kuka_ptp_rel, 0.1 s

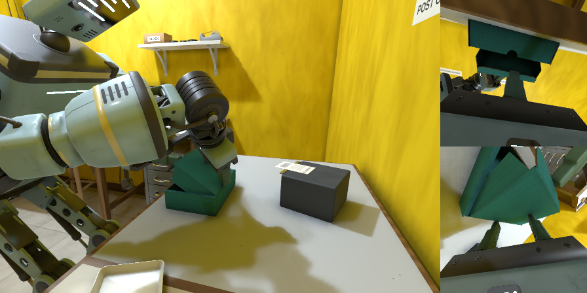R joints 107 28 -59 69 99 -83 -9, 639 -111 835, -4 62 -78, -69 55 47, 59. L joints 83 3 -84 107 -37 -93 76, 530 -83 840, 100 -8 -5, 8 100 0, 0. Torso joints 282. Base. Camera 763 -614 1028, -22 94 -26, 97 22 0

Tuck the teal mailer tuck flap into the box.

R: GRIP(59.6)
L: PTP_REL {A1 -0.03, A2 -0.05, A3 0.20, A4 -1.47, A5 0.02, A6 1.26, A7 0.70}
